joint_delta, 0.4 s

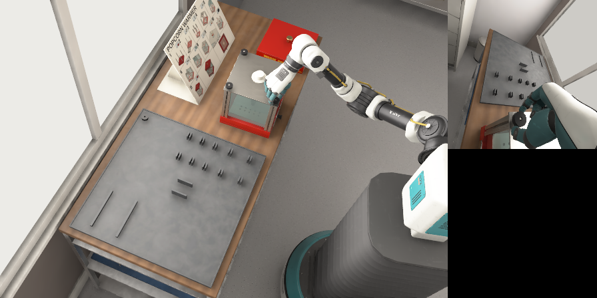R joints 40 43 98 72 -103 -30, 511 -370 238, 0 0 -100, 66 75 0, 16, tips 15 25 125, 15 67 126, 7 44 70, -10 42 62, -22 41 56. Torso joints 342. Base. Camera 656 686 1583, 1 -52 -86, -99 -14 8

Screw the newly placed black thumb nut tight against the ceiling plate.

R499500499500501499491t483507500i516494500m500500500r500500499l500500500 B500500500
